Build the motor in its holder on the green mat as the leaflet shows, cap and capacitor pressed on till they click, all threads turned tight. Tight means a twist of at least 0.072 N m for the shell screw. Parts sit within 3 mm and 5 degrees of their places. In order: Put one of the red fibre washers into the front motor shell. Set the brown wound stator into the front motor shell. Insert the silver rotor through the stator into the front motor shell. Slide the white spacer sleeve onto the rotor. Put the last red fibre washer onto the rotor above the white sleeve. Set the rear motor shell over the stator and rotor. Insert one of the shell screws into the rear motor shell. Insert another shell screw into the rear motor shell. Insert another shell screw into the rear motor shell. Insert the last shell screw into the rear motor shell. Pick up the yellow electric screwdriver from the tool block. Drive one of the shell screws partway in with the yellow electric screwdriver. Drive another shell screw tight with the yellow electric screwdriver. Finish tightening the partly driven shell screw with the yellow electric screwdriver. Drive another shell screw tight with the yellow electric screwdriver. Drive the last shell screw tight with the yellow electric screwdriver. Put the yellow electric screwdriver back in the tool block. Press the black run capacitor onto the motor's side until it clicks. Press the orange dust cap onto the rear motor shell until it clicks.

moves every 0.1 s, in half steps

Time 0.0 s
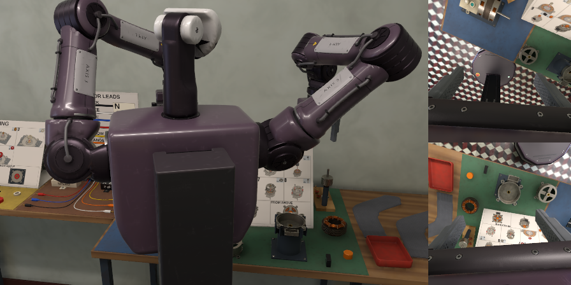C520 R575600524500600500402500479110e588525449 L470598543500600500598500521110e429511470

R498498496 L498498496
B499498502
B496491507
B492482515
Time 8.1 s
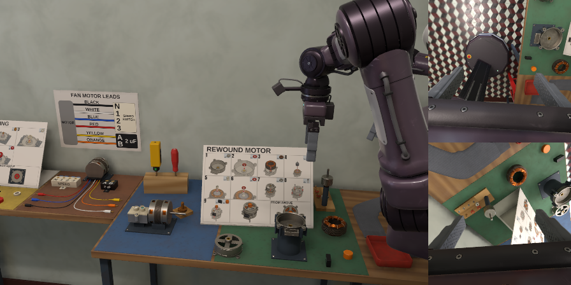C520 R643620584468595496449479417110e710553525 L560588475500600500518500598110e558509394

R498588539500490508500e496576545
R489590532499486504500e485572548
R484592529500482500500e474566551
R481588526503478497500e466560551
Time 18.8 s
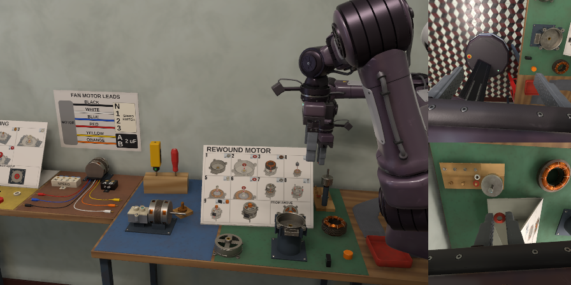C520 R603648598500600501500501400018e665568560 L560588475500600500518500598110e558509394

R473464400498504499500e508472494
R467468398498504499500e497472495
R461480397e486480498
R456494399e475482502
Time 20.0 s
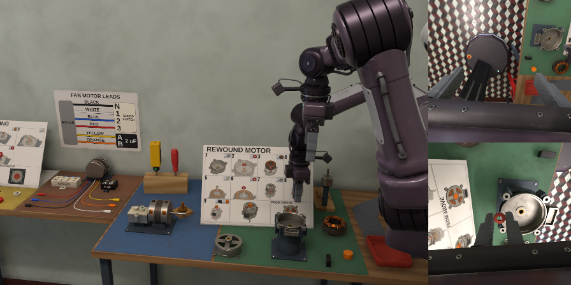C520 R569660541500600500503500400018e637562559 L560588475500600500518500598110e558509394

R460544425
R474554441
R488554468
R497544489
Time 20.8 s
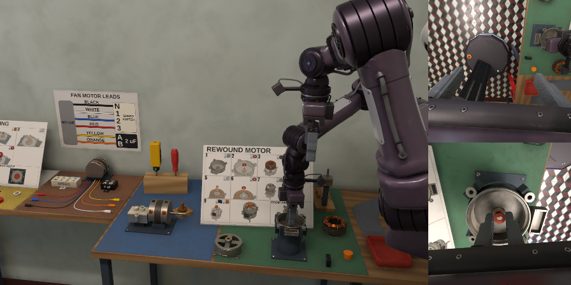C520 R564673531500600500504500400018e624569557 L560588475500600500518500598110e558509394

hold
hold
hold
R500498500e493492496
R498500501e491494495
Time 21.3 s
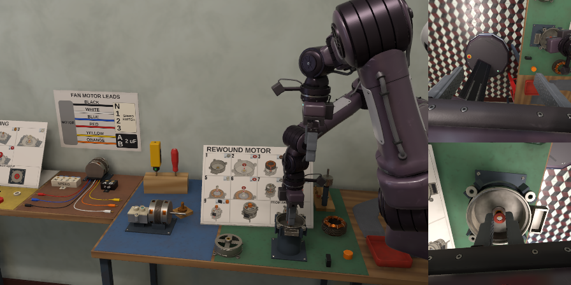C520 R564673532500600500504500400018e624569556 L560588475500600500518500598110e558509394

hold
hold
hold
R504500499
R506504500
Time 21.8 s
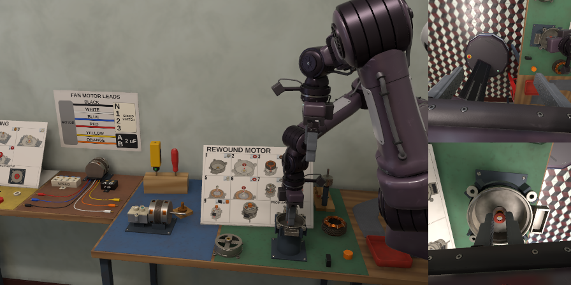C520 R564674532500600500504500400018e624569556 L560588475500600500518500598110e558509394

R507508498
R505508497
R502510499
hold
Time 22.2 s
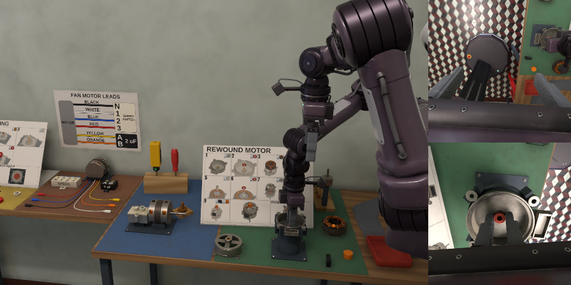C520 R565676532500600500504500400018e624570557 L560588475500600500518500598110e558509394

R501502498501500498507
hold
hold
hold
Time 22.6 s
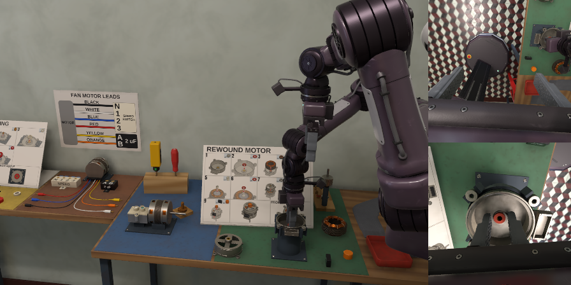C520 R565676532501600500504500400025e624570556 L560588475500600500518500598110e558509394

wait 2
R501498498 L501498496
R501490498e498492499 L501490496e499490504
R501476496e498478499 L501476498e498476506
R501462496e498464499 L502464499e498464506
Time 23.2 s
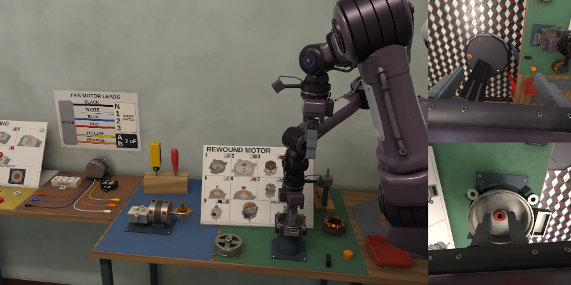C520 R565674532501600500504500400025e624567556 L559586475500600500518500598110e558507394

R501452498e500458500 L503454497e501458502
R501446498e500456500 L501446496e506456502
R501452496e500458500 L501452496e503458503
R502460499e498460499 L501460496e498460506
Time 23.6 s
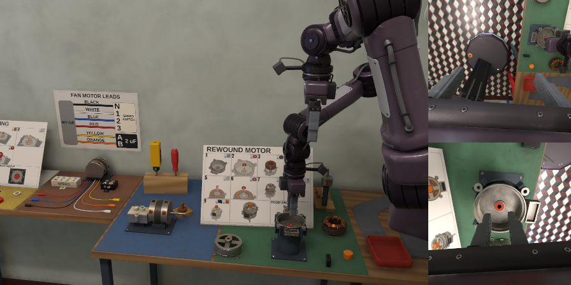C520 R565663532500600500504500400025e624558556 L560575475500600500518500598110e559497394

R502458499e498458499 L501458496e498460506
R501456498e498460499 L501458498e499460504
R501460498e496462499 L501460498e499460504
R501460496e496460499 L501460496e499460504
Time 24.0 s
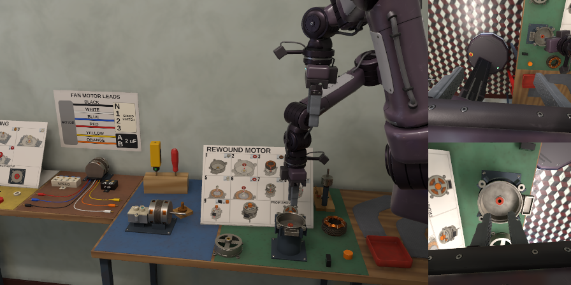C520 R565654532501600500504500400025e624549556 L559566475500600500518500598110e559488394

R501460496e496460499 L503460497e499460504
R501458498e498460499 L503458497e499460504
R501460498e498462499 L501460496e498460506
R501468498e494466498 L501470496e494462507
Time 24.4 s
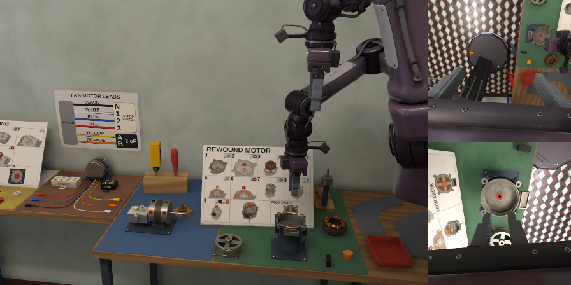C520 R565645532501600500504500400025e624540556 L560557475500600500518500598110e559479394

R501482496e494476498 L501482496e492474506
hold
R501498498
hold
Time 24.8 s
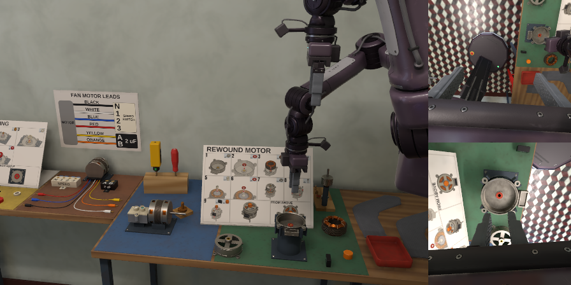C520 R565643532501600500504500400025e623537556 L559555475500600500518500598110e558476394

hold
hold
R514490504499500502540
R529486514499500502540
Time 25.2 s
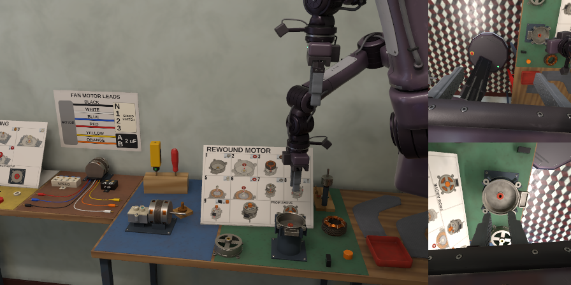C520 R566642533500600500504500400025e625536557 L559555475500600500518500598110e558476394

R549508527500500500540
R563536535500500500540
R568552539500500500540e558540515 L502500499
R566558538500500500540e562548515 Le498500506
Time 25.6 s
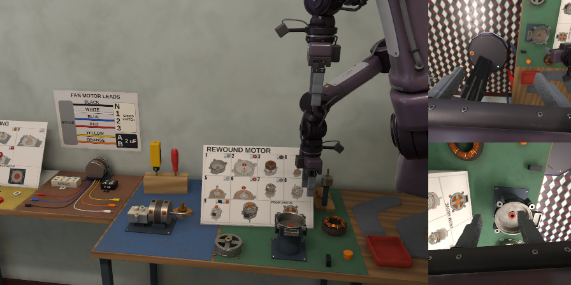C520 R580651541500600500504500400062e638541561 L560555475500600500518500598110e558476394

R566558538500500500540e562546508 Le496496507
R566556540502500501538
R566558538
R565558536e554534498
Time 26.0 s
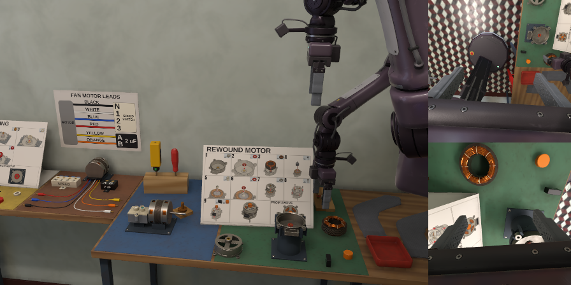C520 R594664551500600500504500400103e651548562 L560555475500600500518500598110e557476394

R565558536e547532496
R564560538e541526494
R557562534e531528494
R549562527e514524495
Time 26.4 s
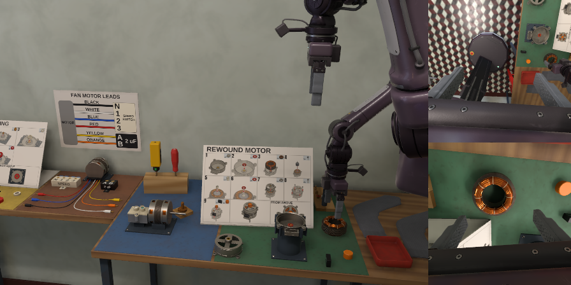C520 R608678559500600500504500400103e660555561 L560555475500600500518500598110e557476394

R529550516
R515536506
R506518502
R501504498
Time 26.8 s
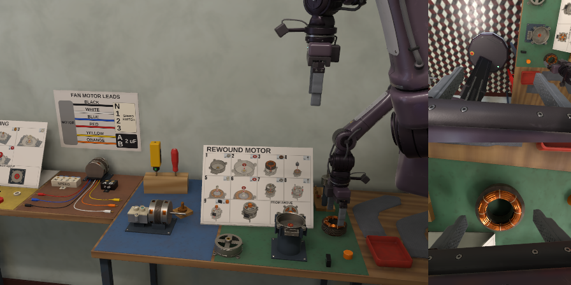C520 R611685561500600500504500400103e660559560 L559555475500600500518500598110e557476394

hold
hold
R503514497
R503530497
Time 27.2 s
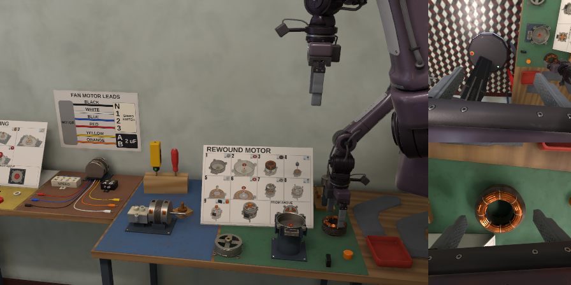C520 R611688561500600500504500400103e659559560 L560555475500600500518500598110e557476394

R501534496
R501530498
R501522496499500502500
R501514496
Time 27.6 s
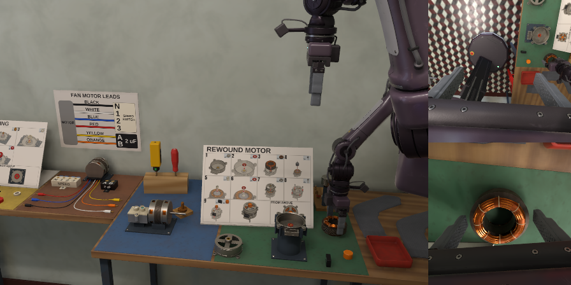C520 R611694561499600500504500400103e656563560 L559555475500600500518500598110e557476394

R501504498500500500500
hold
R501498498
R501498498500500500460
R501498498500500500460
R501498498500500500460
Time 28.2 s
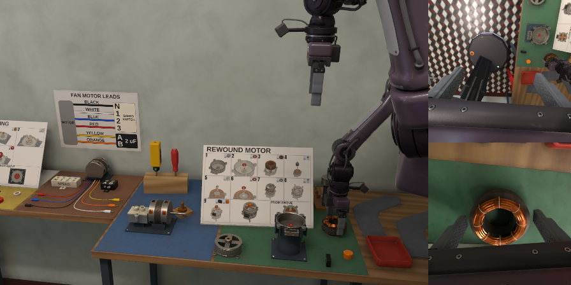C520 R611695561500600499504499400103e655564559 L560555475500600500518500598110e557476394

hold
hold
R501498496500500500460
R501498498500500500490
R501498496500500500490
R501498496500500500490
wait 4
R501498498
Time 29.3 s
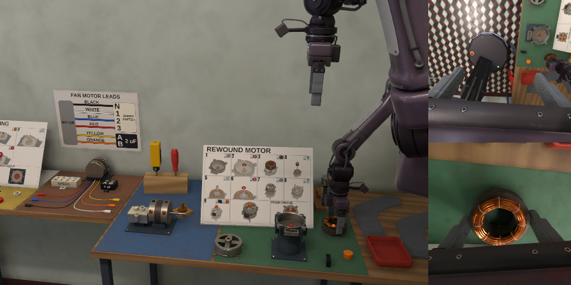C520 R611695561500600499504499400088e655564559 L560555475500600500518500598110e557476394

R501494498
R501476498
R501452498
R496428499e528460505
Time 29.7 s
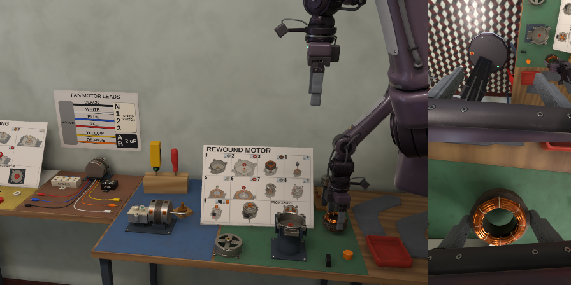C520 R611689561500600499504499400088e658562560 L560555475500600500518500598110e557476394

R497408495e534458503
R492398492e535456501
R485400486e527466499
R465412476
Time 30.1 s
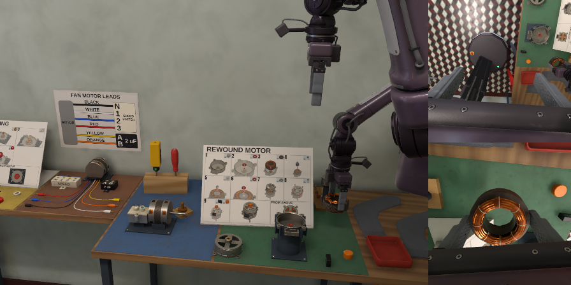C520 R609668559500600499504499400088e666552560 L560555475500600500518500598110e557476394

R445426465
R427448454
R417470447
R414482444
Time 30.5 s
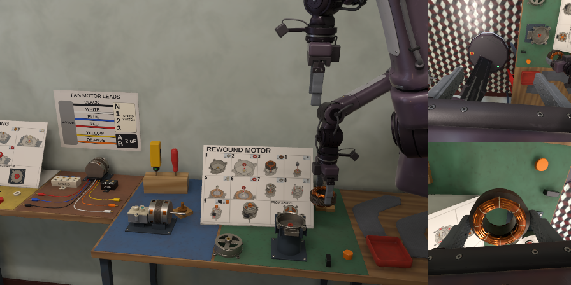C520 R592659549500600499504499400088e657551561 L559555475500600500518500598110e558476394

R415484444e405502499
R417484445
R418484443
R421494446
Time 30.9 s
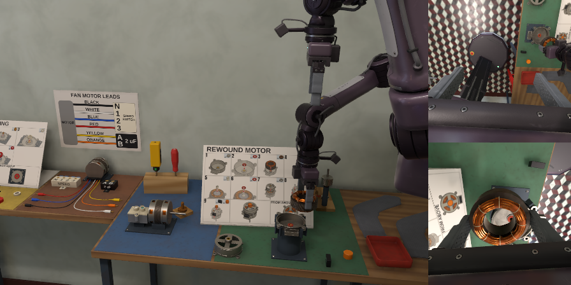C520 R573658537500600499504499400088e637552560 L560555475500600500518500598110e558476394

R428506452
R453520467
R479524484
R497514495
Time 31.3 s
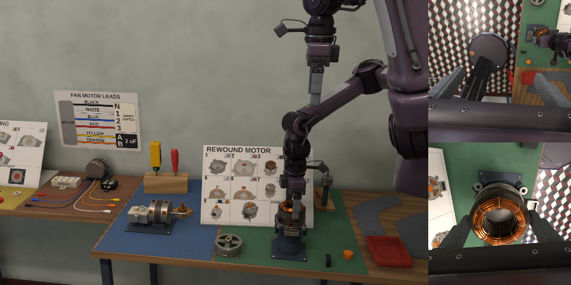C520 R564663532500600499504499400088e625557556 L559555475500600500518500598110e558476394

R502500499
hold
hold
hold
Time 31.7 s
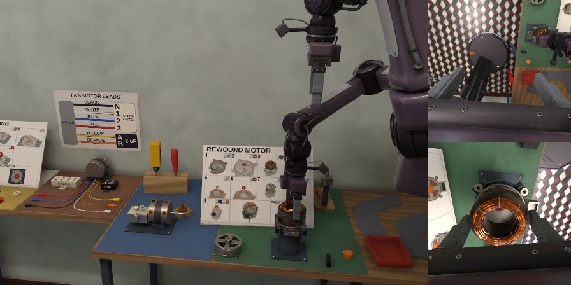C520 R565663532500600499504499400088e625557556 L560555475500600500518500598110e558476394

R499494496502500501500
R499496496
R501500498
R501504498
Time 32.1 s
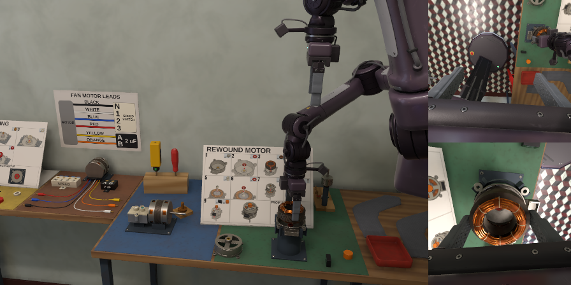C520 R565664532500600500504500400088e624557556 L559555475500600500518500598110e558476394

R499504496502500499500
R499504496
R501506498
R501506498
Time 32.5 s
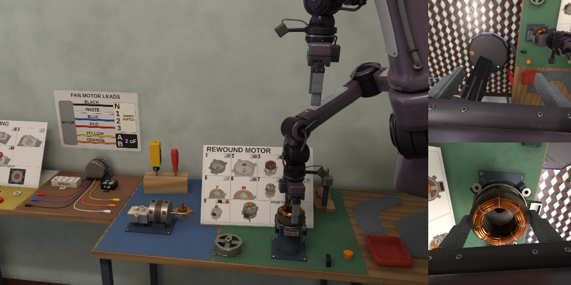C520 R564667532500600501504501400088e623559555 L559555475500600500518500598110e558476394

R503504497e491500495
R503504497e491500495
R501506498e493504496
R501506498e493506496
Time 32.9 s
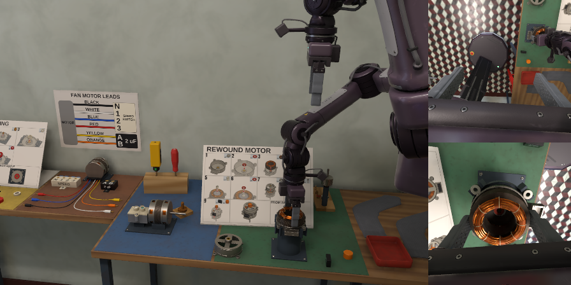C520 R564669532500600501504501400088e622559555 L560555475500600500518500598110e558476394

R501502498
hold
R501504498502500501510
R501504498502500501509
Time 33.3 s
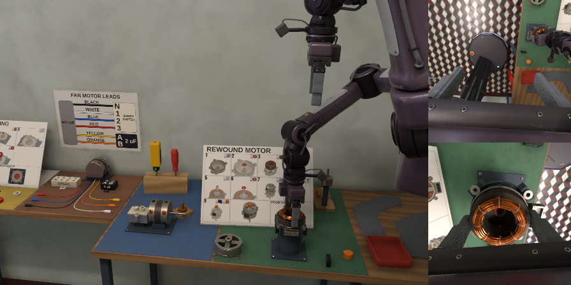C520 R564670532500600500505500400088e622560555 L560555475500600500518500598110e558476394

hold
hold
hold
R501500496
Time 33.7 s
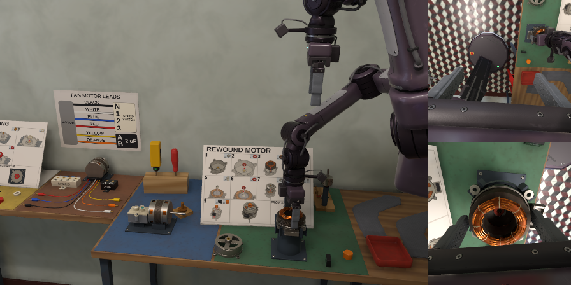C520 R564670532500600500505500400097e622560555 L559555475500600500518500598110e558476394

hold
hold
hold
hold
hold
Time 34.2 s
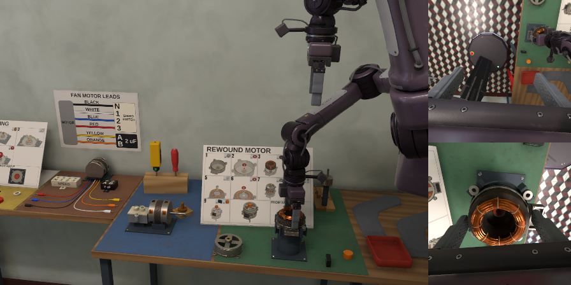C520 R564670532500600501505501400097e622560555 L560555475500600500518500598110e558476394

R501478498
R501456498
R502444499
R506444500
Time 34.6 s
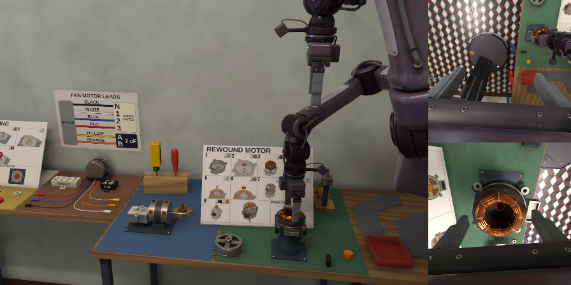C520 R564663532500600501505501400097e624557556 L559555475500600500518500598110e558476394

R516452510
R527462522500500500460
R544470539501500498460e547474517
R557476550500500500460e560478516
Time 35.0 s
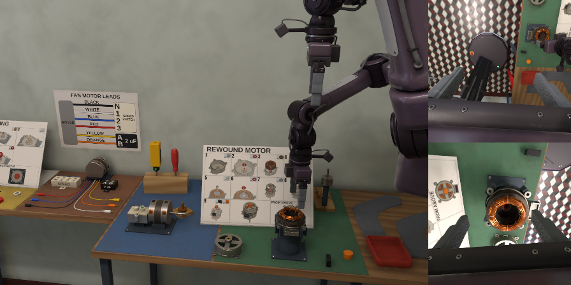C520 R570654537500600501505501400097e632551559 L559555475500600500518500598110e558476394

R569484560e574480516
R575488568500500500460 Le501500504
R575488574500500500460
R573488577500500500460
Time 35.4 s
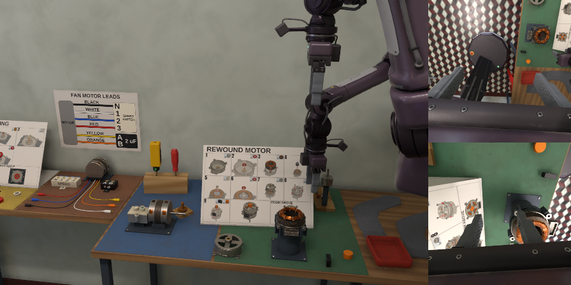C520 R586651553499600501505501400046e651547562 L560555475500600500518500598110e558476394

R568492580
R560490584
R555490589
R550490592
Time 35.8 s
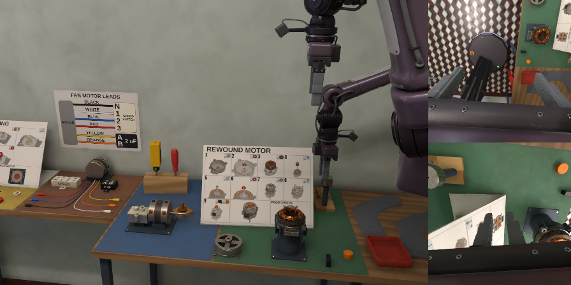C520 R598649569499600500505500400020e665546561 L560555475500600500518500598110e558476394

R545490595
R541492596
R537500593
R535508586
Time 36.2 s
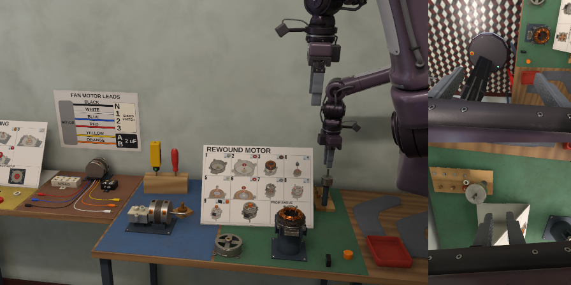C520 R609648594500600500505500400020e667546560 L560555475500600500518500598110e558476394

R525518562
R514524535
R505514512e478498506
R502502499e489496503
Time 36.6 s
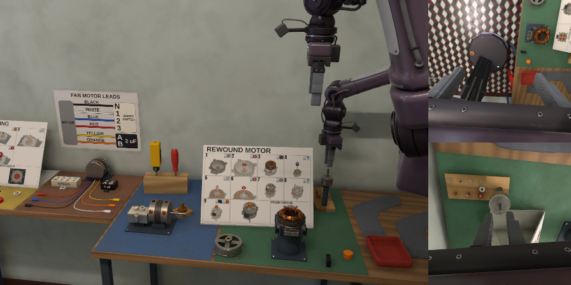C520 R613653604500600500505500400020e663547561 L560555475500600500518500598110e558476394

hold
hold
hold
R501498498
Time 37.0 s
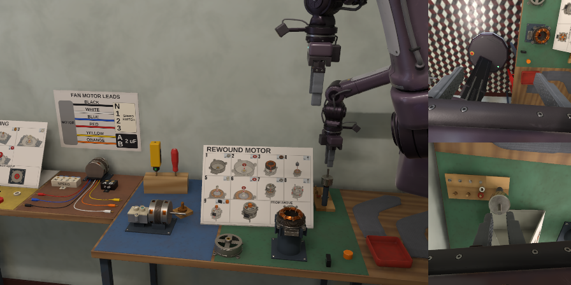C520 R613653603500600500505500400020e663547561 L560555475500600500518500598110e558476394

R501508498
R502524499
R503536497
R501540496500500500500
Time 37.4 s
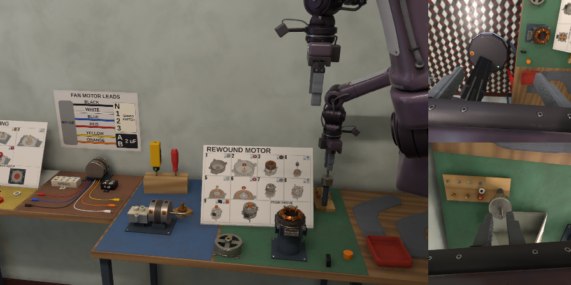C520 R613658604500600500505500400020e661549561 L560555475500600500518500598110e558476394

R501534496
R501522498
R501510496500500500500
hold
